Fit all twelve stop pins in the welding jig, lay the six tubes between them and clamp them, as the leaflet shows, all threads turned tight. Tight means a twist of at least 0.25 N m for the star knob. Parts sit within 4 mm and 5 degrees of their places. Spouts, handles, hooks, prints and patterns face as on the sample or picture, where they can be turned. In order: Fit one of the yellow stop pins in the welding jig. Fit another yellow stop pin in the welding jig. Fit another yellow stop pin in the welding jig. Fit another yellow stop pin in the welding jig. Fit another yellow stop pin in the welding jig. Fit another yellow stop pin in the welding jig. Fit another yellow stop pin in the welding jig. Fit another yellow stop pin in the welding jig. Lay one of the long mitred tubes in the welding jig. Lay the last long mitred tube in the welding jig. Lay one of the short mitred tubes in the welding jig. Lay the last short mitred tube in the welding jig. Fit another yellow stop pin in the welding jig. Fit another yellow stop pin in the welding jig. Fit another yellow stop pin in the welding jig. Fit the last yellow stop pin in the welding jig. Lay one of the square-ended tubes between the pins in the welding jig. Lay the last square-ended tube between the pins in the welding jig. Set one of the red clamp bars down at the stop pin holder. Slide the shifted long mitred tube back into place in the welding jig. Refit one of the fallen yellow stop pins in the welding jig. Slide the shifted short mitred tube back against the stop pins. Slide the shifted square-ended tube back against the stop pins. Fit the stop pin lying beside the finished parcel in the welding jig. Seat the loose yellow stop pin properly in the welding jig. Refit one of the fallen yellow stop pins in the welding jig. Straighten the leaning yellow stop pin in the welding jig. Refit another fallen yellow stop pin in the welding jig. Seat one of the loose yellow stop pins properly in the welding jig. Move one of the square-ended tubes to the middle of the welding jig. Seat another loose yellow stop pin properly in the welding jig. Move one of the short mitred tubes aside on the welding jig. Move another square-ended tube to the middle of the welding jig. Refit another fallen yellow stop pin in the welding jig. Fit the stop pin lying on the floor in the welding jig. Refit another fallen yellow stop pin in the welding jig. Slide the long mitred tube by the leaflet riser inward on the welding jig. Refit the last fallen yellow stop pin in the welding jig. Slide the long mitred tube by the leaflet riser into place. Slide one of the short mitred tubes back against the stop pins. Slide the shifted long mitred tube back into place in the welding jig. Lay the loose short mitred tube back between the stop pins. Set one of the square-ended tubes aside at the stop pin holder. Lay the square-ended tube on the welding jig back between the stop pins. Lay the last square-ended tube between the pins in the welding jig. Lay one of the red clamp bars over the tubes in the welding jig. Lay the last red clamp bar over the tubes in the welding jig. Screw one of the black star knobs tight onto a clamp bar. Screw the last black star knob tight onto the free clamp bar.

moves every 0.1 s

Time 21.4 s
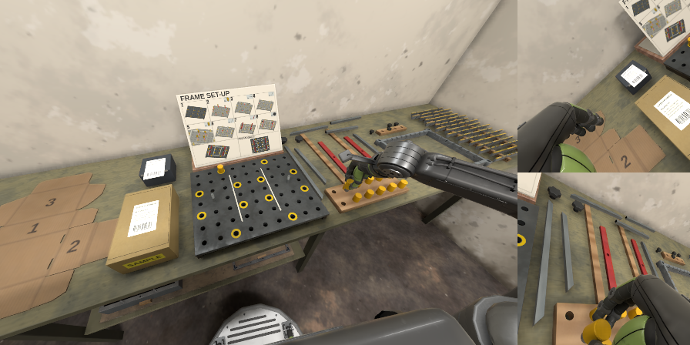C545 R577609348499600500523500597017t515531624i524564625m506562624r490541558l478541552e628555271 L382554281500600499517499401096t515512623i521394624m504394625r487393622l472396602e373544194 E490545

R464483527500491500500r499501499l500501498e483497539 Le500500501
R459492531500490500500
R456498532500489500500
R456498531500489500500r500501499
R457499531500490500500
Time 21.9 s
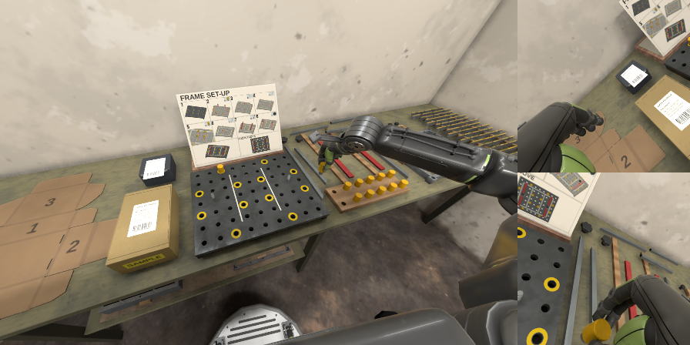C545 R556604364500600499505501600017t515531624i524564625m506562625r490542557l478542551e617555292 L382553281500600499517499401096t515512623i521394624m504394625r487393622l472396602e373543193 E490545

R457499531501490500500
R458499531501489500500
R457499531501489500500e465499530
R457499531501489500500e463497528
R457498531501489501500
